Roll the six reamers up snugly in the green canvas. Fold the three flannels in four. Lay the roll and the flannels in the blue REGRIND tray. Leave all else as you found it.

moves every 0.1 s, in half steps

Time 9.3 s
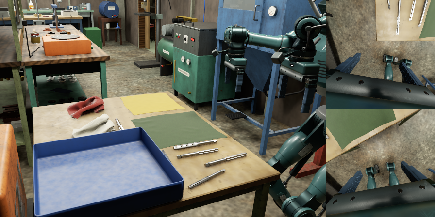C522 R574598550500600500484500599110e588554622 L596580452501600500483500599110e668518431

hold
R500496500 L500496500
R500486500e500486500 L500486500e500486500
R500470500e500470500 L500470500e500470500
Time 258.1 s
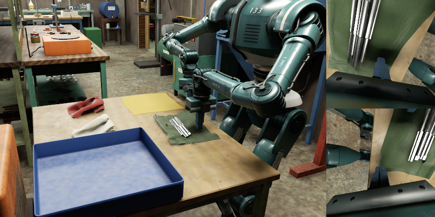C522 R533624558507598484427494432002e512566640 L538631513500600500592500540000e576576449

hold
L498496501500500500540
L496492502500502500540
L493486504500504500540
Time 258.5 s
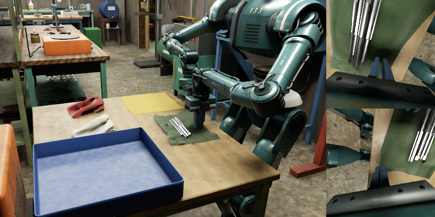C522 R533624558507598484427494432002e512566640 L538630513500600500592500539015e576575449

L489478505500504500534
L485474505500504500500
L483476506500504500500
L475484508500504500500
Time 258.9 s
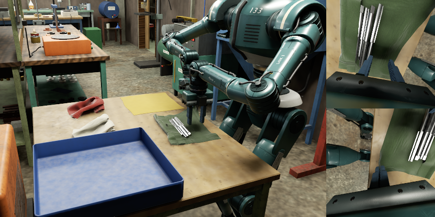C522 R533624558507598484427494432002e512566640 L534625514499600500593500536044e572573450

L470492508500504500500
L465496506500504500500
L465498506500504500500
L468502507500504500500
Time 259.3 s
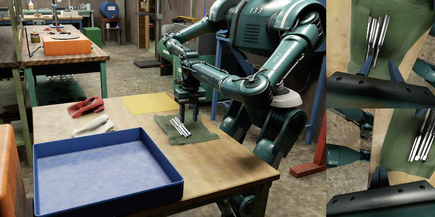C522 R533624558507598484427494432002e512566640 L527624516500600500594500533044e568572453

L474504506500504500500
L482510505
L492514502
L498512501
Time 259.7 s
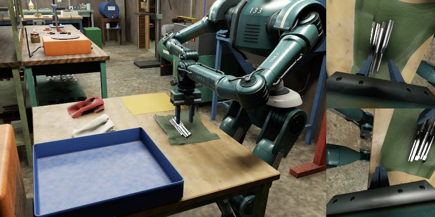C522 R533624558507598484427494432002e512566640 L524626517500600500595500532044e566572456

L500506500
L500504500
hold
hold
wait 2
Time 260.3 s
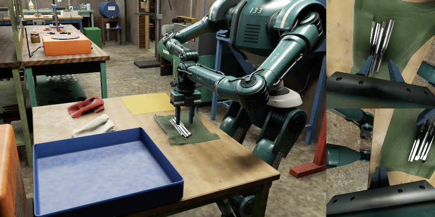C522 R533624558507598484427494432002e512566640 L523627517500600500595500532044e566572456

L501504497
L500506496
L500508496
L499508498
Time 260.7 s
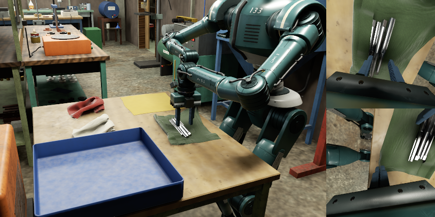C522 R533624558507598484427494432002e512566640 L524628516500600500595500532044e567573456

L500506500
L500504500
hold
L500504500
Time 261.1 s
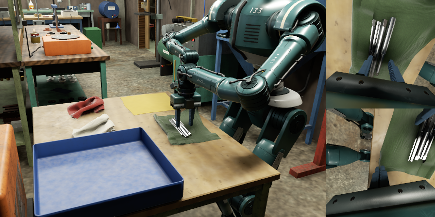C522 R533624558507598484427494432002e512566640 L524629516500600500595500532044e567573456

hold
L500504500
L498504501
hold
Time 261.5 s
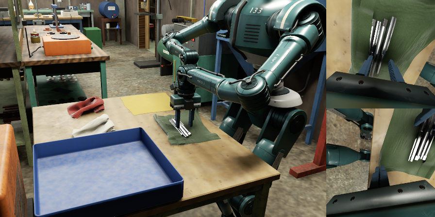C522 R533624558507598484427494432002e512566640 L523630516500600500595500532044e567573456

L500502500
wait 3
L501500502
L503500501
L506500504
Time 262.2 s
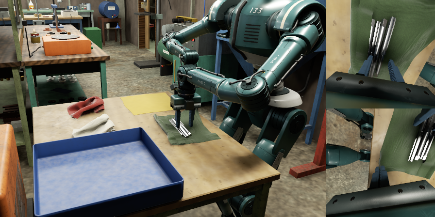C522 R533624558507598484427494432002e512566640 L524631516500600500595500532044e567574456

L508500503
L511500504
L511500504
L511500504
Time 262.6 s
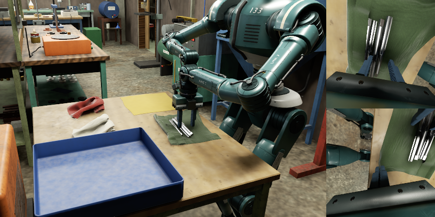C522 R533624558507598484427494432002e512566640 L526630517499600500595500532044e568574456

L511500504
L508502503
L505502502
hold
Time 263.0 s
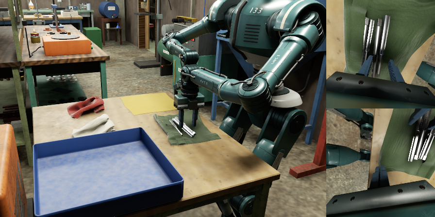C522 R533624558507598484427494432002e512566640 L527630517500600500595500532044e568574455

hold
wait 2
L499500503
L496500506
L495502512
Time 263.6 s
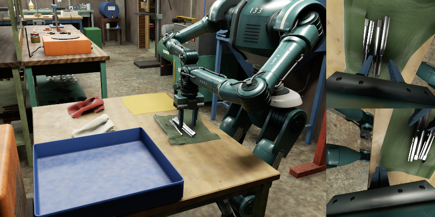C522 R533624558507598484427494432002e512566640 L527631518500600500595500532044e568575456

L495502512
L495504512
L496506509
L497506508
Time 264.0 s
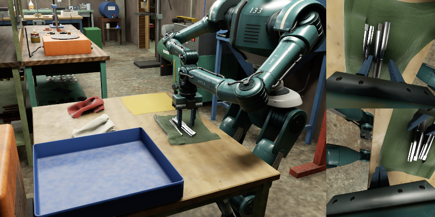C522 R533624558507598484427494432002e512566640 L526632520500600500595500532044e567575458

L496506506
L495506503
L494504501
L490500498
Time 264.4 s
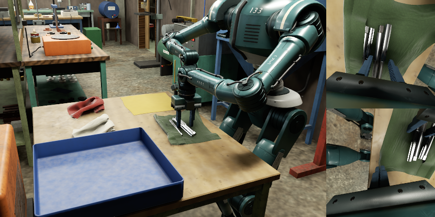C522 R533624558507598484427494432002e512566640 L525633521500600500595500532044e566575459

L489498496
L489500496
L490500498
L490500498
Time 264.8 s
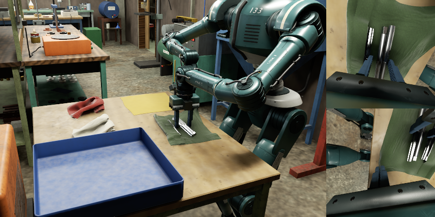C522 R533624558507598484427494432002e512566640 L522632520500600500595500532044e566575460

L492500497
hold
hold
hold
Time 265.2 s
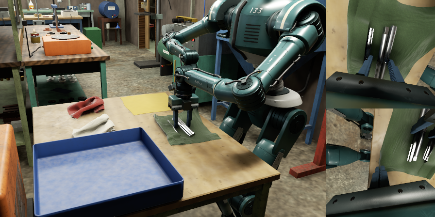C522 R533624558507598484427494432002e512566640 L522632520500600500595500532044e565575460

L500500500500500500524
hold
hold
hold
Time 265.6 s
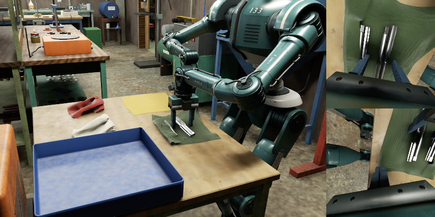C522 R533624558507598484427494432002e512566640 L522632520500600500595500532063e565575460

hold
hold
hold
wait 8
L497500499500500500540
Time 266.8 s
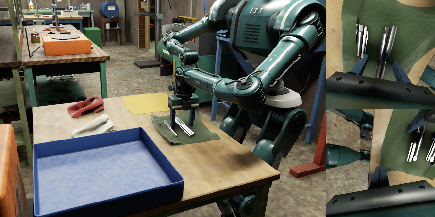C522 R533624558507598484427494432002e512566640 L522632520500600500595500532068e565575460

hold
hold
hold
hold
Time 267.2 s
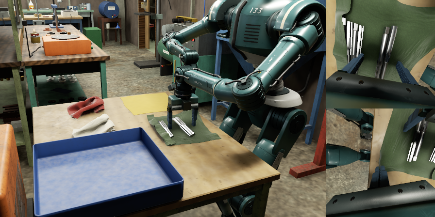C522 R533624558507598484427494432002e512566640 L522632520500600500595500532096e565575460

hold
hold
hold
hold
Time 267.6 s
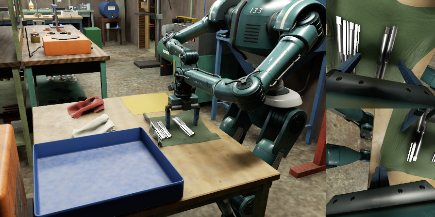C522 R533624558507598484427494432002e512566640 L521632520500600500595500532108e565575460

L497500499
L495500498
L493500499
L493500499
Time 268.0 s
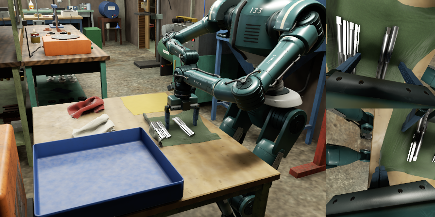C522 R533624558507598484427494432002e512566640 L521632520500600500595500532108e565575460

L495500498
L494500496
L494500496
L495500498
